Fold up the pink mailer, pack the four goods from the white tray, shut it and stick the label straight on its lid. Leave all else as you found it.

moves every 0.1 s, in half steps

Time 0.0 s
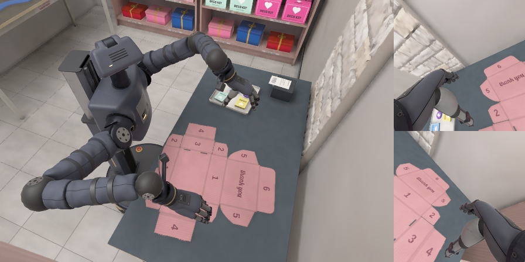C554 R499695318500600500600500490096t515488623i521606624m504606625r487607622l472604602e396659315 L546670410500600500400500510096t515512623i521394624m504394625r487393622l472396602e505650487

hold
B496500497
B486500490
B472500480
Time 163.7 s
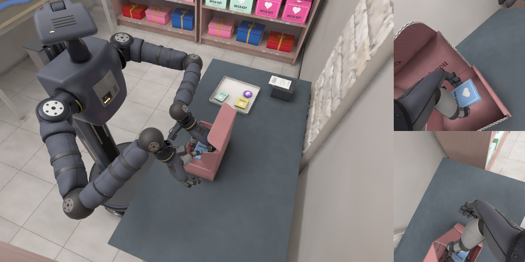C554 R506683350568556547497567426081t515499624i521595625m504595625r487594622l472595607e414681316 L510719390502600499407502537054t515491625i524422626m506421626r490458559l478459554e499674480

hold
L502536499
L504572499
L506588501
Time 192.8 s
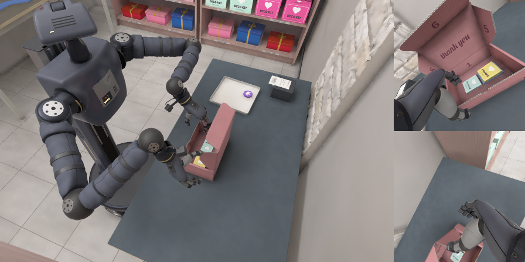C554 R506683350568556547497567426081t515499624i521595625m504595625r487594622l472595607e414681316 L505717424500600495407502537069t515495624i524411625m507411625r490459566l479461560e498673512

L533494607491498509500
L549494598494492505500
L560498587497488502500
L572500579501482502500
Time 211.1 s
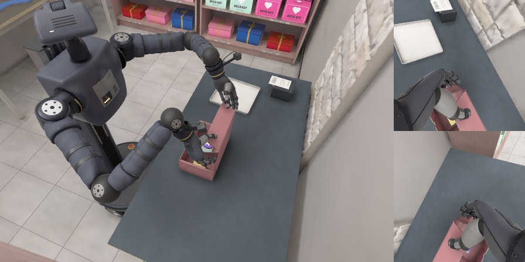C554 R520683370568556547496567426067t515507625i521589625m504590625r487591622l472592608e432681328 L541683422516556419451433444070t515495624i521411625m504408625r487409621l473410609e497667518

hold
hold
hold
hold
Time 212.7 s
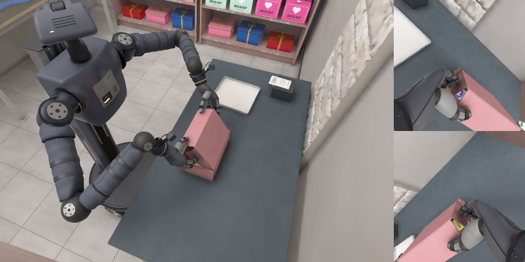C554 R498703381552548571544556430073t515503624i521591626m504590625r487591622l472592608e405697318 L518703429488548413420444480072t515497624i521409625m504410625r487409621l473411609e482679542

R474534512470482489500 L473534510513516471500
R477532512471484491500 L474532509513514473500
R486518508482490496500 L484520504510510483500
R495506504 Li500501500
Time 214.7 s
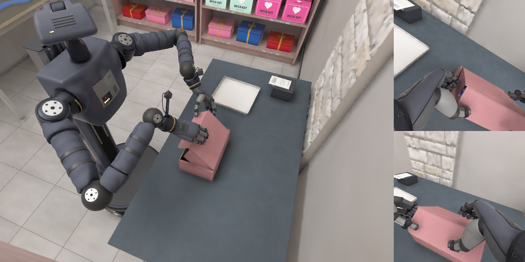C554 R503698399524589539594488468072t515504624i521590625m504591625r487591622l472592608e425683323 L513709431489557418410459483063t516493625i520413625m504416625r487418621l473417609e480680545

R522500558469468515500e572454545 Lt499499500m500499500
R527506575468484513500e586458568 Lt499499500
R528512583469500512500 Lt499500500
R523514555481506511500
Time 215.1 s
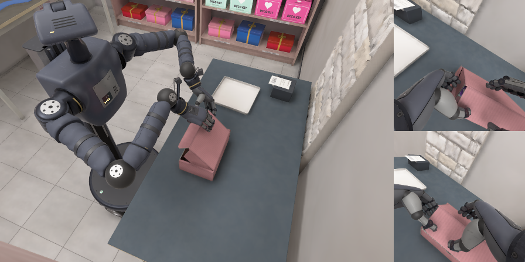C554 R508699414510598519598493483072t515504624i521590625m504591625r487591622l472592608e443673338 L513709431489557418411459483064t516494625i520413625m504415625r487419621l473417609e480680545

R514516517493504515500 L502498506i501500500
R508516494501502514500 L512494538
R507514493502502513500 L526494570502504499500
R503508500501500509500 L541508567500520493500t499502500i500496500m500495500r500491500l500494500
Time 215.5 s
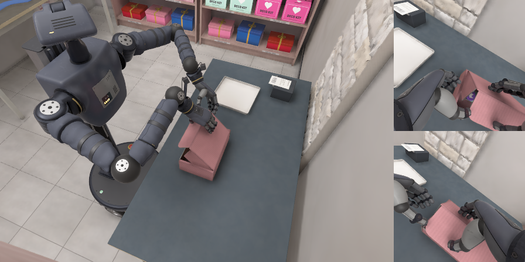C554 R510703415500599517598503481072t515503624i521590625m504591625r487591622l472592608e447673343 L516708439488557419410459484065t516495625i521413625m504415625r487419621l473417609e475676551

R501504504 L550524543497536485500l500491499
L551534513497546482500
Rt500501501i501499500m501499500 L547534493499550478500r500497500l500497499
L545532487498550477500
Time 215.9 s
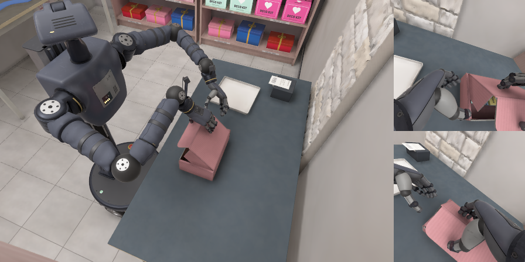C554 R510703416498599517598505482074t515502624i521590625m504591625r487591622l472592608e447673343 L527715443468559426406473519071t515497625i521410626m504410625r487409621l473408608e474676552

L545534490499550478500
L546534489499550478500
Rt500502500 L547530483498552477500
L547532483498552477500
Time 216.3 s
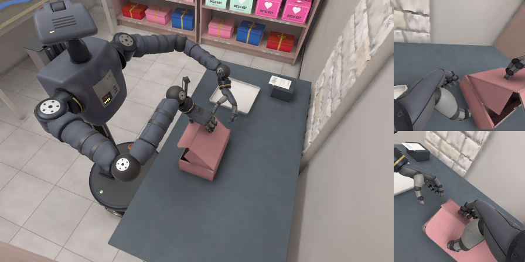C554 R510703416498599517598505481073t515502625i521590625m504590625r487591622l472592608e447673343 L537722441452564441417487554072t515497625i521410626m504410625r487409622l473408608e481685541

Rt500503500 L550532484498550477500
Rm499500500 L552530483499550478500e548516399
L549526482498546480500
L529518489498528487500
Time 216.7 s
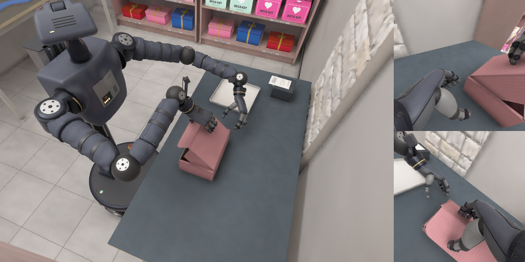C554 R510703416498599517598505482073t515502625i521590625m504590625r487591622l472592608e447673343 L547729438444571458440500580072t515497625i521410626m504410625r487409622l473408608e491690520

Ri499500500 L510508497501510494500
Rt499503500
hold
Rt499503500m501499500 L500500500
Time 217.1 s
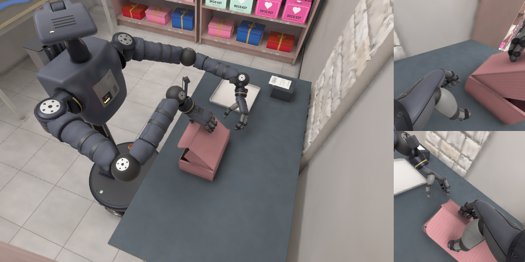C554 R510703416498599517598505482073t515503624i521591625m503591625r487591622l472592608e447673343 L547729438444572459441500581072t515497625i521410626m504410625r487409622l473408608e492690516

hold
L499504488
L495512469
L488514452
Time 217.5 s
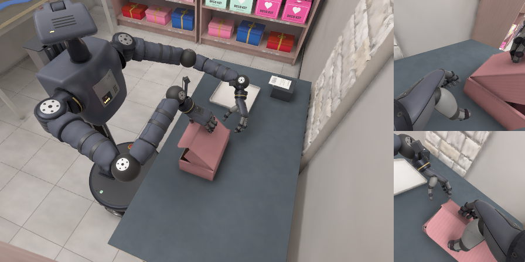C554 R510703416498599517598505481072t515503624i520591625m504591625r487591622l472592608e447673343 L546731434444572459441500581072t515497625i521410626m504410625r487409622l473408608e493690514

Ri501499500 L481510447
L476508456
L466506470
R502510499496502495500 L469502485
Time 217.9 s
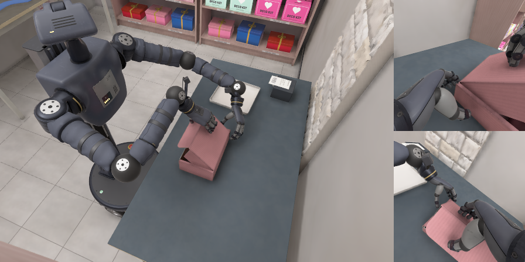C554 R510703416499599517598504481072t515503624i521590625m504591625r487591622l472592608e447673343 L540732425444572459441500581072t515497625i521410626m504410625r487409622l473408608e492693513

R503524500492504486500t500503500i500499501 L485500493
R507536500490504480500
R512540499490506483500m499499501
R516538498491508487500
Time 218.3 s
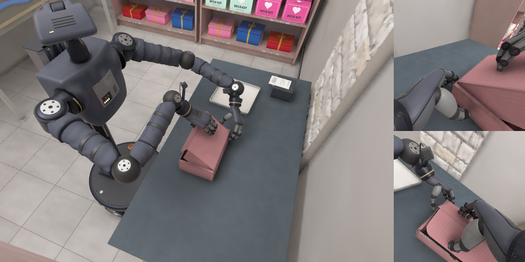C554 R512710415512599510597491477073t514502624i521590626m504590626r487591622l472592608e447676344 L539732425444572459441500581072t515497625i521409625m504410625r487409622l473408608e492693514

R520536498490508490500
R516528498491506494500i499499499
R509516499t502505500m500500499 L500500500i500501500
hold
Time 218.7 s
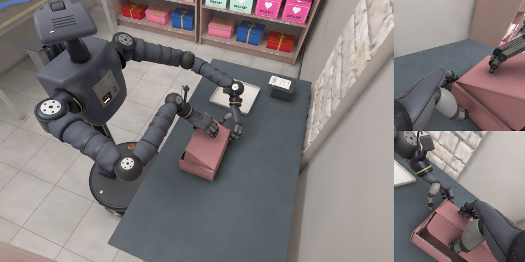C554 R515714415515599504596486475073t513501624i521589625m504589625r487591622l472592608e447678346 L539732425444572459441500581072t515497625i521408625m504410625r487409622l473408608e492693514

Rt503507501i500501500 Li500502500
Rm500501500
hold
R501508502496504495500t503507501 Li500503500
R495516504491508484500
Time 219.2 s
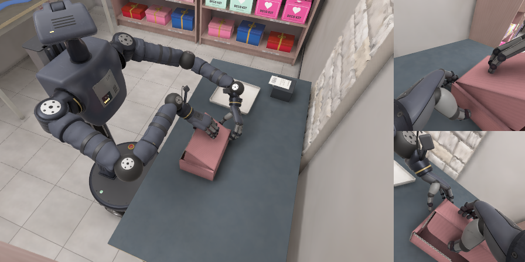C554 R515714415517599503595485474073t515502624i521590625m504590625r487591622l472592608e448679346 L539732425444572459441500581072t515497625i521409625m504410625r487409622l473408608e492693514

R487522507488508479500t503507501
R483522510487508482500e506510515
R483516510491506487500
Li501503501
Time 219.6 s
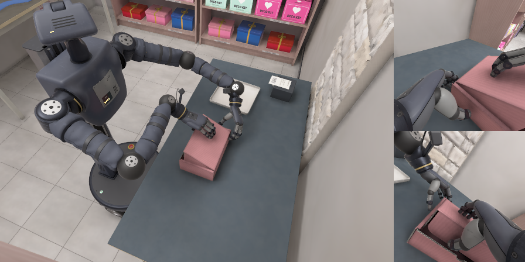C554 R512718416529595494591470471073t515505625i521593625m504593625r487591622l472592608e449681349 L539732425444572459441500581072t515497625i521409625m504410625r487409622l473408608e492693514

Rt502504500m501497500
Ri500496500m501496500
hold
R496502505506502505500t502504500i500495501m500495500 L509488513i500503500
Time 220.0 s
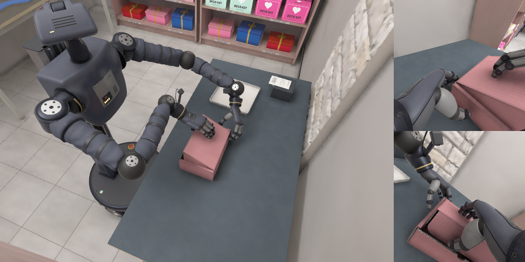C554 R512718416529595494591470470073t515504625i521592625m504593625r487591622l472592608e449681349 L539732425444572459441500581072t515497625i521410626m504410625r487409622l473408608e492693514

R493504507515508514500t502504500 L527464535500502500500
R490506507518508524500i500495501m500494500 L533442553
R494508505517502530500t501504500m500492500 L519432560i500499500e503462538
R494508502515498534500t500503500i500495500m500491500 L496432562i500498500e494464556
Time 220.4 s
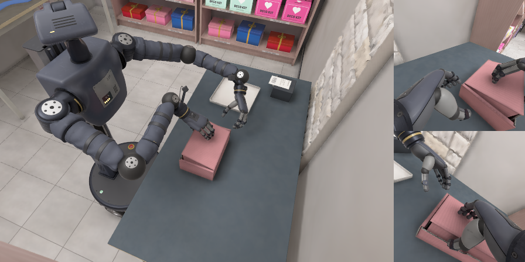C554 R510719417512599504593490465071t517505624i521589626m504594625r487591622l472592608e448682350 L544720436444572459441500581071t515497625i521412626m504410625r487409622l473408608e493687518

R497510500513498535500t499502500i500497500m500490500 L473432559e483470569
R500510500511498529500t499500500i500501500 L469446542
R500510500508498519500t498498500i500503500 L484476519i500499500
R500510500507498513500t499497500 L497496502
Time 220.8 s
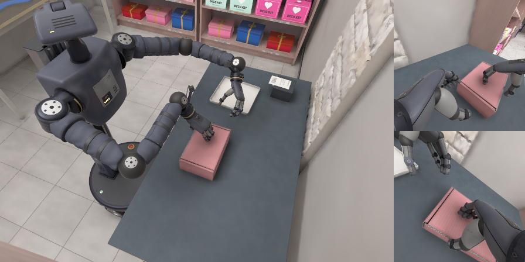C554 R509721418494599511594509466067t516506624i521589626m504586625r487591622l472592608e449682350 L540711444444572459441500581071t515497625i521410626m504410625r487409622l473408608e489683530

R502510499504500509500t499497500m500499501
R502508499503500508500m500500501
Ri500501500m500502501
R497508500m500503501
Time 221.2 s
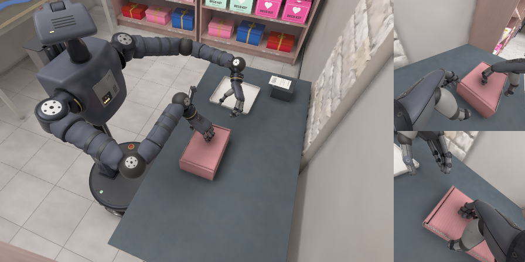C554 R510721417491599513593513467069t515503624i521590626m504586625r487591622l472592608e449683351 L539711444444572459441500581072t515497625i521410626m504410625r487409622l473408608e490683529

Rm500504501
Rm500504502
Rm500505502
R499504498m500506502 L502500506500500497500t500497500i500503500m500504500r500504500l500506501
R500480497m500506501e503482498 L508500541503490490500t500489500i500510500m500512500r500512500l500515501
